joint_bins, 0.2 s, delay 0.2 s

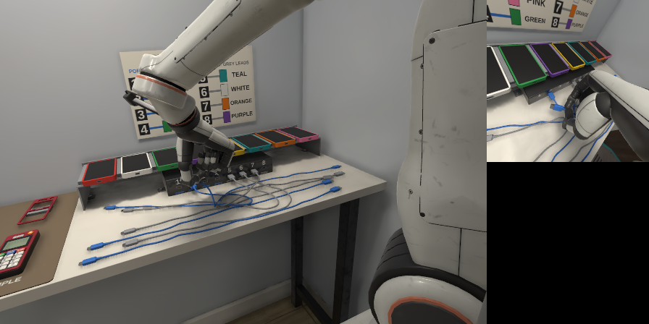R joints -30 -1 116 -58 69 91, 552 151 60, 14 17 -98, 54 -84 -7, 0, tips 21 57 155, 27 72 157, 9 64 89, -15 61 79, -32 59 72. Torso joints 310. Base. Camera -71 268 343, 87 -34 -36, -39 -92 -7

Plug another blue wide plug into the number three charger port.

125 124 135 132 108 115 0 128 128 128 128 128 128 128 128 128 128 128 128 128 128 128 128 128 128 128
